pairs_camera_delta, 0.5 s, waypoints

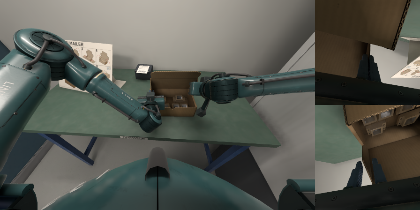R 180 -73 487, 2 -15 99, -100 -7 1, 24. L -30 -61 526, -3 -55 83, -100 5 -1, 2. Base. Head 0 46. Camera 446, 0 -70 -72

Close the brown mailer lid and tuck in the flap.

R: position x=-3 y=+3 z=-42 rotation rx=-1.7 ry=-0.4 rz=-0.3 | L: position x=-1 y=+0 z=+1 rotation rx=-0.3 ry=-0.4 rz=-0.3 grip=-2 | base forward=+0 left=+0 turn_left=+0.0
